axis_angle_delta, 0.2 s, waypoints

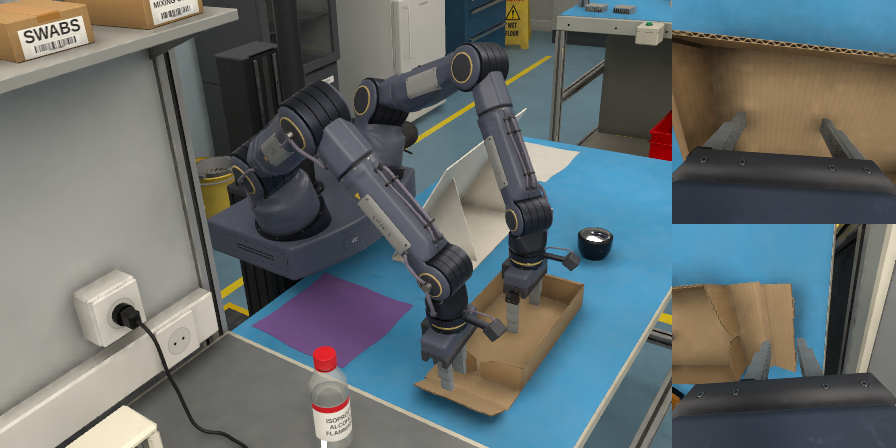R 543 -286 74, 0 12 -99, 4 -99 -12, 34. L 529 17 15, 0 0 -100, 5 -100 0, 99. Base. Camera 1032 -1103 880, -59 66 -47, 77 63 -8

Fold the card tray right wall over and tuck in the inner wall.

right position: 0.1 -2.3 -0.9; rotation: 0.95 0.06 0.29 1.7; gripper: 2.1
left position: -0.3 0.0 -1.3; rotation: -0.45 0.89 -0.07 0.4
base: 0.0 0.0 0.0
